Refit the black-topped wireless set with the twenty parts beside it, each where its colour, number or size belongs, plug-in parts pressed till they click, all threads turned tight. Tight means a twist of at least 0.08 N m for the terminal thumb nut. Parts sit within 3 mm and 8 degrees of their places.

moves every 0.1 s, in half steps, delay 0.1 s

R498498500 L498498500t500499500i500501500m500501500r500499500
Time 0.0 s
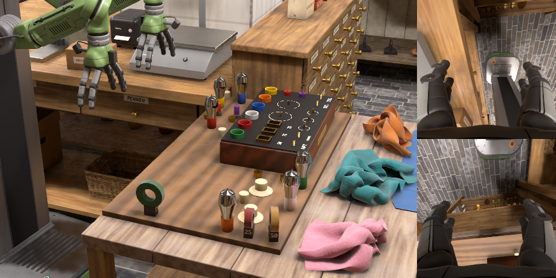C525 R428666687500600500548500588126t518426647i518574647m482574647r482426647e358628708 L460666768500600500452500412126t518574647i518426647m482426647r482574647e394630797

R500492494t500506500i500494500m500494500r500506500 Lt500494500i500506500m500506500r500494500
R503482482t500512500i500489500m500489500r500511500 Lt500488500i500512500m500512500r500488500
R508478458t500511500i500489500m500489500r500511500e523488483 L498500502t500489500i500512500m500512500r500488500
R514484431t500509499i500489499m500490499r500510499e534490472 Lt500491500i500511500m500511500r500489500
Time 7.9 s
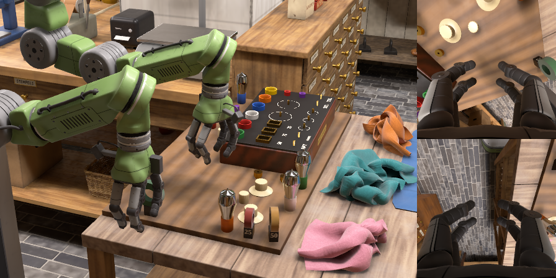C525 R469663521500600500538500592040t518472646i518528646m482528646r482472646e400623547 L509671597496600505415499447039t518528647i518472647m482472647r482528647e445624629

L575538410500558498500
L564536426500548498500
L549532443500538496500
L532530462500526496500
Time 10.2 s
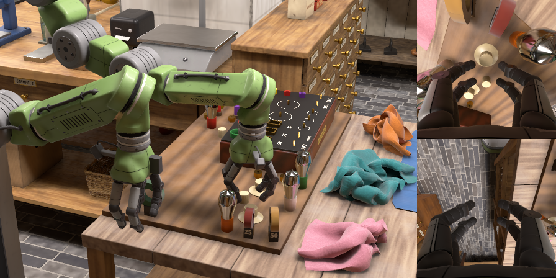C525 R469662521500600500538500592040t518472646i518528646m482528646r482472646e400623547 L525683578499600507401500486040t518528647i518472647m482472647r482528647e461622615

L498520504
L500524504
L498524504
L498520502
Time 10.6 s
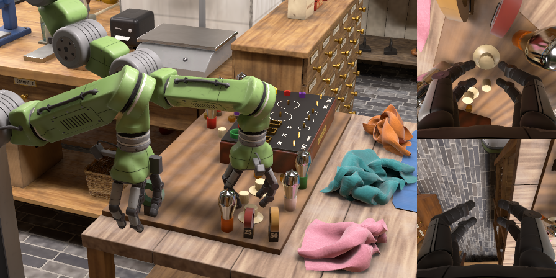C525 R469663521500600500538500592040t518472646i518528646m482528646r482472646e400623547 L526687579499600507401500486040t518528647i518472647m482472647r482528647e461624615

L498516500
L498510500t500497500i500503500m500503500r500497500
Lt500495500i500505500m500505500r500495500
Lt500495500i500505500m500505500r500495500
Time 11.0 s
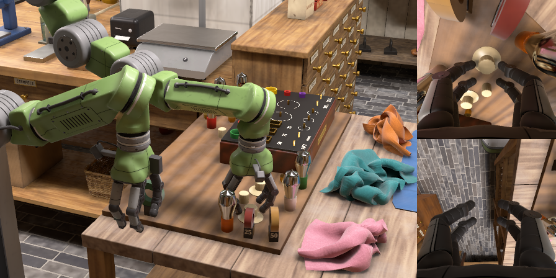C525 R469663521500600500538500592040t518472646i518528646m482528646r482472646e400623547 L525690578499600507401500486035t518525647i518475647m482475647r482525647e461625615

Lt500495500i500505500m500505500r500495500
L498498502t500495500i500505500m500505500r500495500
Lt500495500i500505500m500505500r500495500
Lt500500499i500500499m500505500r500495500
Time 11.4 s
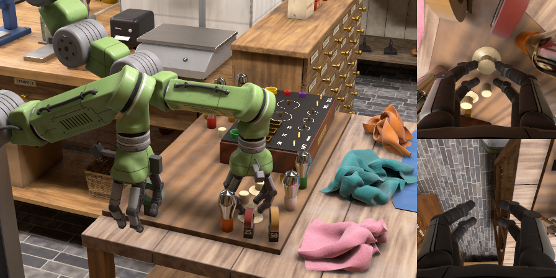C525 R469662521500600500538500592040t518472646i518528646m482528646r482472646e400623547 L525690578499600507401500486027t518521647i518478647m482480647r482520647e461625615

Lt500501500m500505500r500495500
Lm500505500r500495500
Lm500505500r500495500
Li500499501m500505500r500495500
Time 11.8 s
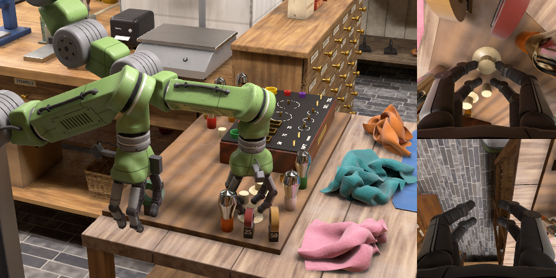C525 R469663521500600500538500592040t518472646i518528646m482528646r482472646e400623547 L526690578499600507401500486028t518522647i518478646m482486647r482514647e461625615

Lm500505500r500495500
Lm500505500r500495500
Lm500505500r500495500
Lm500505500r500495500
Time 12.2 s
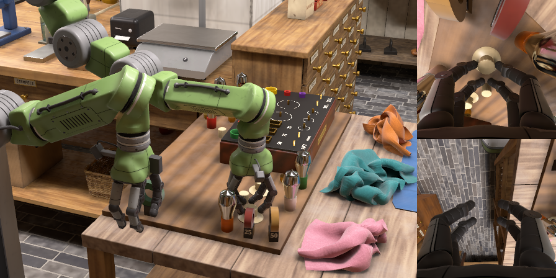C525 R469662521500600500538500592040t518472646i518528646m482528646r482472646e400623547 L525690578499600507401500486029t518522647i518477647m482491647r482509647e461625615

Lt500491497i500513496m500511495r500489495
Lt500475489i500535484m500531480r500469480
Lt500497499i500505499m500505498r500495498
Lt500482492i500526488m500526485r500474485
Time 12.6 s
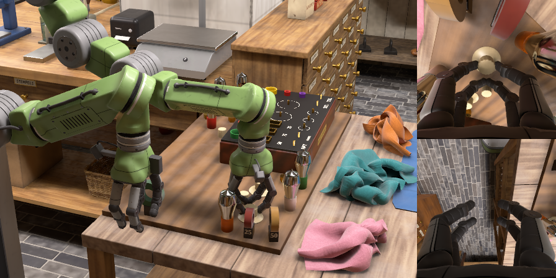C525 R469663521500600500538500592040t518472646i518528646m482528646r482472646e400623547 L525690578499600507401500486024t518520646i518480646m482495646r482505646e461625615

Lt500468483i500544473m500542467r500458467
L498494502t500461475i500552461m500548454r500452454
L498478504t500462476i500551462
L500458508
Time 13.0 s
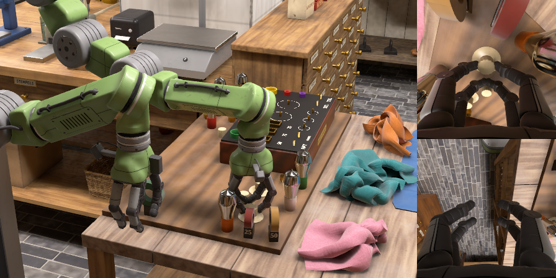C525 R469663521500600500538500592040t518472646i518528646m482528646r482472646e400623547 L525689579499600507401500486022t518518645i518480646m482496645r482504645e460624615

L504438526t500463477
L509428549
L517426579e504488536
L524436604e509494547
